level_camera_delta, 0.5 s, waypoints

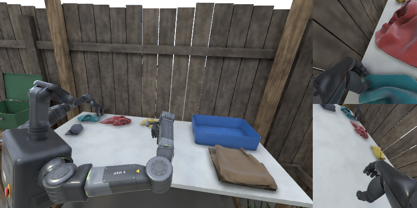R 17 528 774, 0 100 0, -35 0 94, 58, tips 15 10 124, 21 83 125, 4 83 125, -13 83 122, -28 86 109. L -540 625 1313, -1 100 0, -77 -1 -64, 16, tips 14 -29 124, 21 -59 126, 4 -60 125, -12 -63 121, -28 -64 109. Base. Camera 641, 1 35 94, 100 -4 0

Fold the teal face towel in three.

R500500500500500500501t500500500i500500500m500500500r500499500l500500500 L494504495500500500485t501492500i500512499m500510500r500508500l500512500 B500500500
